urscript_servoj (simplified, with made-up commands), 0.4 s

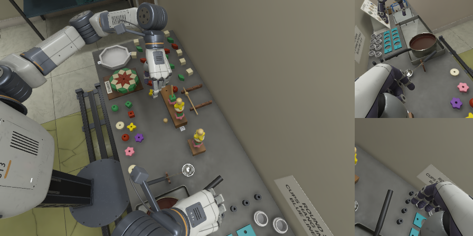R joints 100 52 -81 107 -104 78 -135, 575 -199 278, 0 0 -100, 98 20 0, 70, tips 15 5 124, 21 89 126, 4 90 126, -12 90 121, -28 92 108. L joints 84 51 -64 90 121 -88 -25, 502 194 266, -31 -9 -94, -27 96 -1, 39, tips 15 -10 124, 15 -84 125, 7 -43 74, -10 -40 66, -21 -39 60. Torso joints 666. Camera 536 -194 773, 7 44 -89, 98 -18 -1
right: servoj([1.7506, 0.9150, -1.4117, 1.8689, -1.8218, 1.3541, -2.3649])
right: rq_move(69)
right: set_thumb([0.015, 0.005, 0.124])
right: set_index([0.021, 0.089, 0.126])
right: set_middle([0.004, 0.090, 0.126])
right: set_ring([-0.012, 0.090, 0.121])
right: set_little([-0.028, 0.092, 0.108])
left: servoj([1.4653, 0.8937, -1.1181, 1.5625, 2.1137, -1.5444, -0.4375])
left: rq_move(152)
left: set_thumb([0.015, -0.010, 0.124])
left: set_index([0.015, -0.084, 0.125])
left: set_middle([0.007, -0.043, 0.074])
left: set_ring([-0.010, -0.040, 0.066])
left: set_little([-0.021, -0.039, 0.060])
set_torso([0.666])

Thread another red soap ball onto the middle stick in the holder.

right: set_thumb([0.015, 0.005, 0.125])
left: servoj([1.4069, 1.0679, -1.1137, 2.0012, 2.0828, -1.2935, -0.0944])
left: rq_move(151)
